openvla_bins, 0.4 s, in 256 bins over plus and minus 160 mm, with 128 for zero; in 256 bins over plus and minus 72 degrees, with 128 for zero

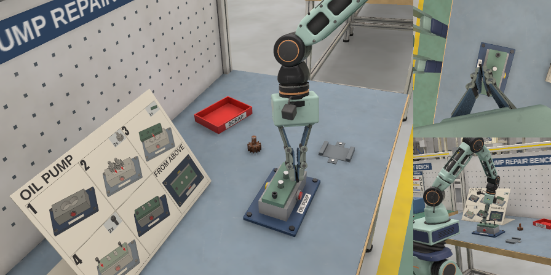R 207 79 887, 10 94 32, -99 7 10, 5. Base. Camera 702, -11 -81 -57

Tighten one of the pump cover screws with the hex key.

105 126 135 133 164 153 0 128 128 128
